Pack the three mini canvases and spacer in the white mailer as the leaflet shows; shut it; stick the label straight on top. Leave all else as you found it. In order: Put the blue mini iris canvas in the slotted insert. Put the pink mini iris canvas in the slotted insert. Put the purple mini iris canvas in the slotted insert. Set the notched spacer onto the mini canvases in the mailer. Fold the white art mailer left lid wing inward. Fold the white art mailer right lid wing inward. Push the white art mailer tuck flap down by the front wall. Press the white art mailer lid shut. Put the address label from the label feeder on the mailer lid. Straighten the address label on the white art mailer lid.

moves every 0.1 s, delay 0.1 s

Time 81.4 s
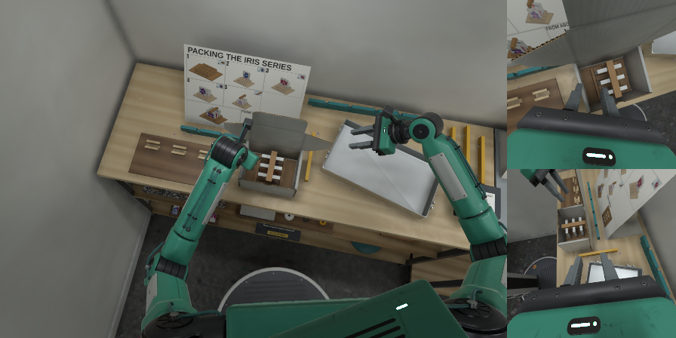C571 R581755364431571514520500598036e660734275 L502772360529590533577499436036e447758264

L467479512504526495500
L470483514504525494500
L473487516503525492500
R498501499 L476489517502525492500
R495503500 L478491517502525492500
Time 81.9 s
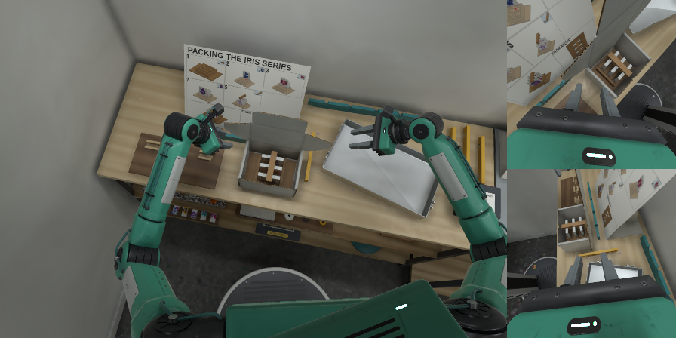C571 R580755364431571514520500598036e660734274 L485763368553583519537498407036e430747272

R491507502500499500500 L481492518502525491500
R489510503500498500500 L483493519502524491500
R488511504 L491497521502522492500
R488509503500499500500 L498500521501519494500
R491507502500499500500 L503501516500514496500
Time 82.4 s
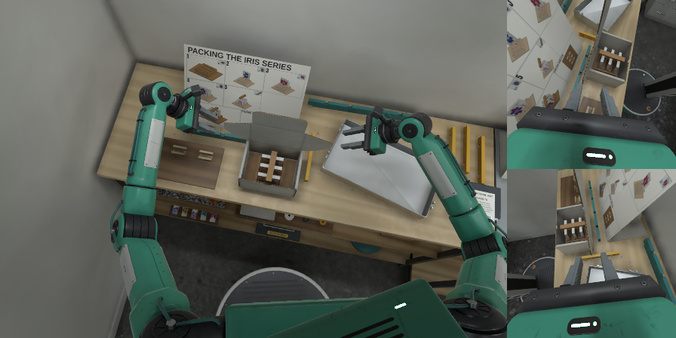C571 R575760366430571513518500598036e656737277 L476760380568573494492499400036e429735288

R495504501501499500500 L504501511501509498500
R497501499
L500499499
L499499499500500500500
hold
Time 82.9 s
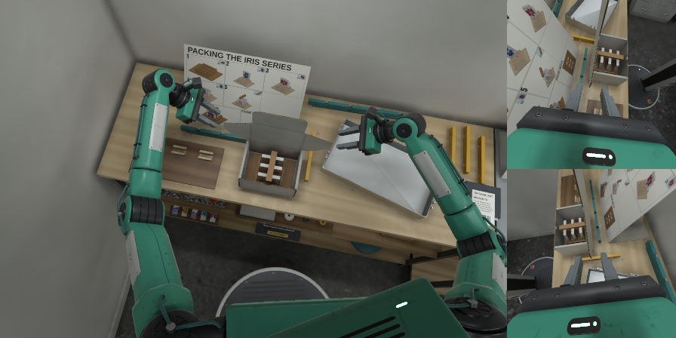C571 R573762366430570512517500599036e654738278 L477761384569571487481500402036e435729298

L500499499
hold
hold
hold
R500499498 L500498498
hold
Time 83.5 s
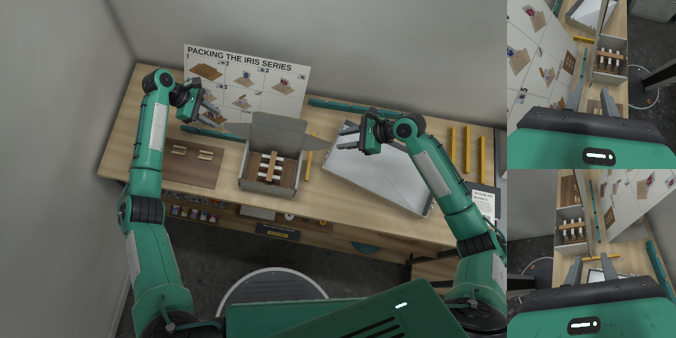C571 R573762366430570512517500599036e654738278 L477761384569571486481500402036e435728298

hold
hold
R497502499 L503502497
R494505499500501500500 L507506496500499500500
R489510500 L512511496
R486513500 L515514495
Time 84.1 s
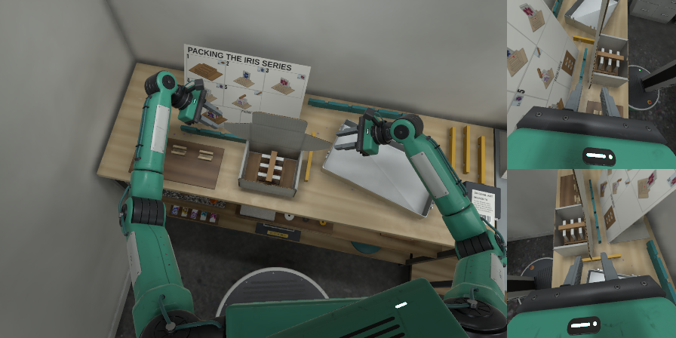C571 R571764366430570513518500598036e653738278 L480762383570571487481500402036e435730297

R485514501 L515514495
R486513502500501500500 L514513495
R489509501 L511510496
R493506500 L507506497
R497502500 L503502498
